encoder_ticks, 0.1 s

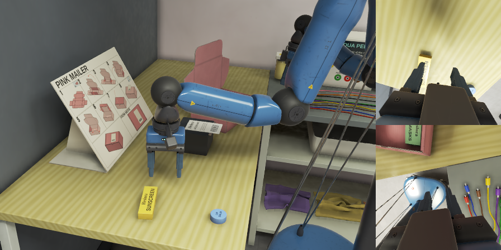R joints 14 -16 134 12 -112 -27, 339 -234 140, 14 17 -97, 32 -94 -12, 34. L joints 41 10 95 1 -105 -98, 396 489 74, 1 -1 -100, -84 -54 0, 61. Torso joints 697. Base. Camera -101 1185 617, 48 -77 -43, -84 -54 3
2207,1865,3573,2190,777,1740,34,2516,2164,3128,2055,854,929,61,697,0,0,2048

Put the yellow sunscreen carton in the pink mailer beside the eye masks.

2208,1865,3573,2190,777,1739,34,2562,2224,3038,2051,886,860,61,697,0,0,2048
